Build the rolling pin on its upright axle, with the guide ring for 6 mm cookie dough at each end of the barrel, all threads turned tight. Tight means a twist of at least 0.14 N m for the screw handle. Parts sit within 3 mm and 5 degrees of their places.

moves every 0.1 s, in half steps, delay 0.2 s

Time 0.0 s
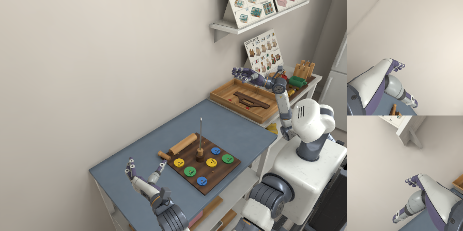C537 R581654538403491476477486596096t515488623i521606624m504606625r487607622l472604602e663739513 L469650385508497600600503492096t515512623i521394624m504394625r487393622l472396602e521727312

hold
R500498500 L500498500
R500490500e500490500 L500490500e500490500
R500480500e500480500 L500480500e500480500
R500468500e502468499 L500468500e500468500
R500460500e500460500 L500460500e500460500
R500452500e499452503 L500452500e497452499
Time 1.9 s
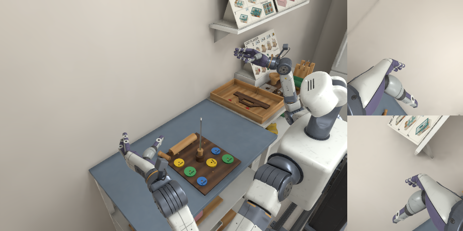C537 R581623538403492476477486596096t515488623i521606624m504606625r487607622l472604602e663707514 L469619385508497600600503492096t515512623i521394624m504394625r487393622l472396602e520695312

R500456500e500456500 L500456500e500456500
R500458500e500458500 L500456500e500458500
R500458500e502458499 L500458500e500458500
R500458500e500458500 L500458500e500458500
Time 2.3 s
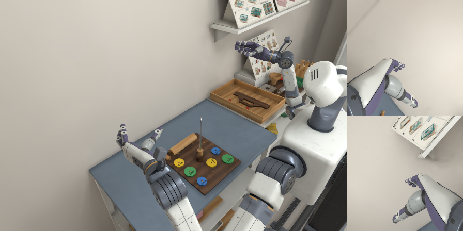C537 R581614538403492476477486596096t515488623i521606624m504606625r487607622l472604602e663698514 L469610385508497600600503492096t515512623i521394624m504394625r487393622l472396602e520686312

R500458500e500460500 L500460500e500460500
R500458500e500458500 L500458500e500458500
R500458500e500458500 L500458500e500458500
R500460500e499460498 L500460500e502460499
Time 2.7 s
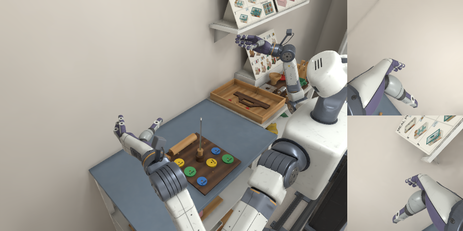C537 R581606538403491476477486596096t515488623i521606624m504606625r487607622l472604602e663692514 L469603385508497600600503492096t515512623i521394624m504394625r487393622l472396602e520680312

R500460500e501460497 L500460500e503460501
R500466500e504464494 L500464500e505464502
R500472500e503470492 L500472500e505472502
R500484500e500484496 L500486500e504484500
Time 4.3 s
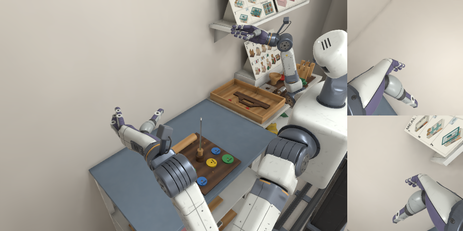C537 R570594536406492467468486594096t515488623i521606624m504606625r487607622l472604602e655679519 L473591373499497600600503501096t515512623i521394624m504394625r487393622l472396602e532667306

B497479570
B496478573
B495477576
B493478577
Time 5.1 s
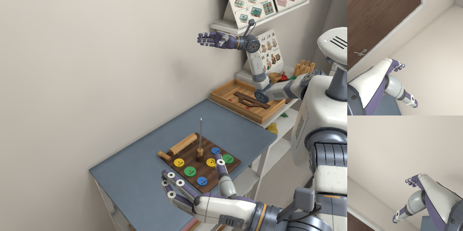C537 R532594512429491431432486572096t515488623i521606624m504606625r487607622l472604602e615679531 L511590322457497590590503543096t515512623i521394624m504394625r487393622l472396602e593667286

B493490543
B495492532
B497495520
hold
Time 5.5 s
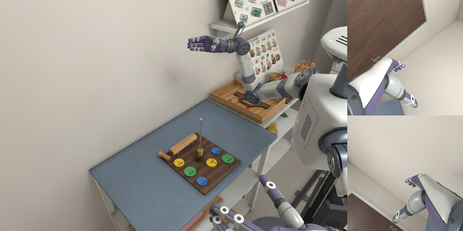C537 R523594500439491422423486562096t515488623i521606624m504606625r487607622l472604602e603679530 L529590309445497584584503555096t515512623i521394624m504394625r487393622l472396602e614667284

hold
hold
hold
hold
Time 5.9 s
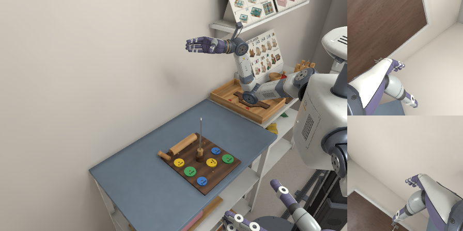C537 R522594498440491421422486561096t515488623i521606624m504606625r487607622l472604602e602679530 L530590308444497583583503556096t515512623i521394624m504394625r487393622l472396602e617667284

hold
E497500
E479499
E449496
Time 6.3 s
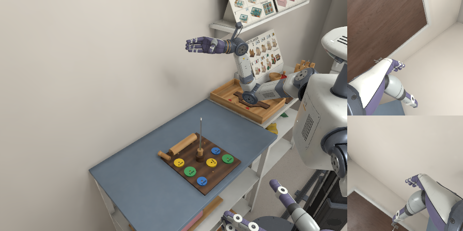C537 R522594498440491421422486561096t515488623i521606624m504606625r487607622l472604602e602679530 L530590308444497583583503556096t515512623i521394624m504394625r487393622l472396602e616667284

E417494
E395493
E392493
E410494
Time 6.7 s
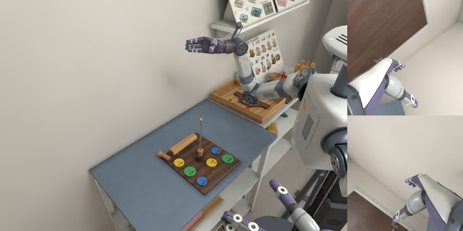C537 R522594498440492421422486561096t515488623i521606624m504606625r487607622l472604602e602679530 L530590308444497583583503556096t515512623i521394624m504394625r487393622l472396602e616667284

E443496
hold
hold
hold
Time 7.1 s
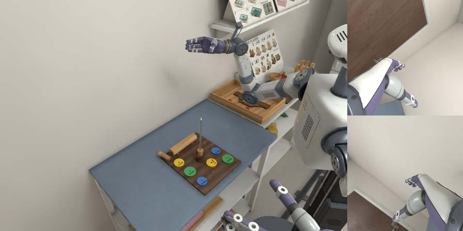C537 R522594499440491421422486561096t515488623i521606624m504606625r487607622l472604602e602679530 L530590308444497583583503556096t515512623i521394624m504394625r487393622l472396602e616667284

hold
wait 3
R502500499498498501500
R504500499494496500500
R507500495489492498500e508502505
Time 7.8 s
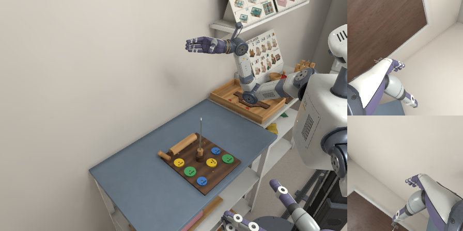C537 R522594498440491421422486561096t515488623i521606624m504606625r487607622l472604602e602679530 L530590308444497583583503556096t515512623i521394624m504394625r487393622l472396602e616667284

R511498494482488496500e516500509
R514498493473484495500e521502509
R519496493466480496500e524506508
R523496493459474492500e529508510
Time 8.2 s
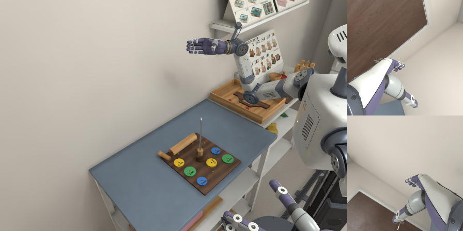C537 R524593497446482418417495556096t515488623i521606624m504606625r487607622l472604602e604680531 L530590308444497583583503556096t515512623i521394624m504394625r487393622l472396602e616667284

R528494494452470490500e535506513
R531494497446466486500e537506514
R534490500441464484500e540504515
R534488506433460480500e544502516
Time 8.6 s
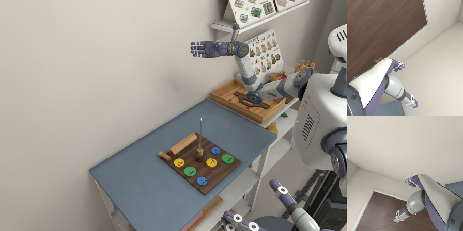C537 R529592496459461418409514539096t515488623i521606624m504606625r487607622l472604602e609681533 L530590308444497583583503556096t515512623i521394624m504394625r487393622l472396602e616667284

R534488511427456476500e549500516
R535486519421454472500e551498517
R533486526415452468500e553496516
R527488533410448465500e553494516
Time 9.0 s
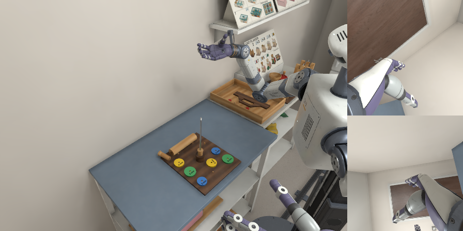C537 R537588498472429435408538499096t515488623i521606624m504606625r487607622l472604602e618681536 L530590308444497583583503556096t515512623i521394624m504394625r487393622l472396602e616667284

R521492539404446461500e556490518
R513498546403444457500e554488518
R507504548398442455500e553484516
R499510549394442452500e551480515
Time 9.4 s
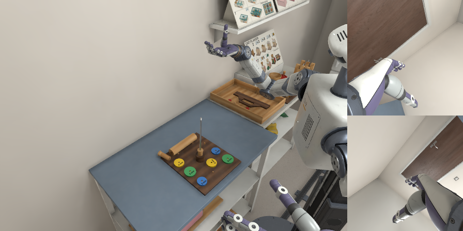C537 R542585507466408478430540441096t515488623i521606624m504606625r487607622l472604602e629680540 L530590308444497583583503556096t515512623i521394624m504394625r487393622l472396602e616667284

R493520550391442449500e551476515
R486530548391444449500
R480540544389446448500
R475548537387450448500
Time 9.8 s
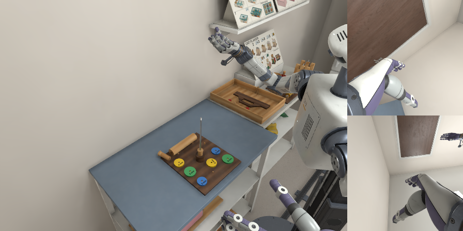C537 R540590520431433527475488404096t515488623i521606624m504606625r487607622l472604602e643674544 L530590308444497583583503556096t515512623i521394624m504394625r487393622l472396602e616667284

R475556531387454448500
R475564524387458448500
R476572515387462448500
R479576508389470450500
